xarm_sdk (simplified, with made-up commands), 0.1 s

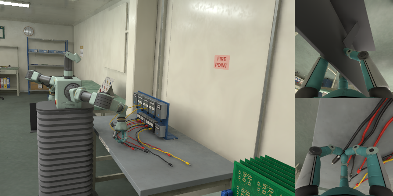R 337 -392 28, 0 -12 -99, 100 0 0, 6, tips 0 -12 133, 10 6 132, -7 5 133. L -64 678 51, -2 25 -97, 3 -97 -25, 0, tips 0 7 146, 5 -6 146, -4 -6 145. Base. Camera -171 -1944 650, 40 90 -18, 92 -39 6
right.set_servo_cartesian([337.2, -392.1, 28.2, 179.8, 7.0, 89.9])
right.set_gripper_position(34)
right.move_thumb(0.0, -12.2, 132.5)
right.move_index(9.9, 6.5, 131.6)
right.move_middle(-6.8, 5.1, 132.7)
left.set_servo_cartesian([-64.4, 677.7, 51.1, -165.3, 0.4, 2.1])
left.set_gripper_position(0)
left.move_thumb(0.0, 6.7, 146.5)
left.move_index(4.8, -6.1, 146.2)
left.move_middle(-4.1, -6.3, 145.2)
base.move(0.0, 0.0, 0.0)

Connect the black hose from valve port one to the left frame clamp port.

right.set_servo_cartesian([337.8, -386.1, 53.5, 179.9, 7.0, 89.9])
right.set_gripper_position(0)
right.move_thumb(0.0, -8.7, 130.8)
right.move_index(6.8, 4.2, 129.6)
right.move_middle(-1.8, 1.1, 128.7)
left.set_servo_cartesian([-64.3, 677.0, 54.6, -165.1, 0.4, 2.1])
left.set_gripper_position(344)
left.move_thumb(0.0, -30.7, 114.1)
left.move_index(-34.7, 19.9, 97.2)
left.move_middle(33.9, 19.7, 99.1)
base.move(0.1, 0.0, 0.0)
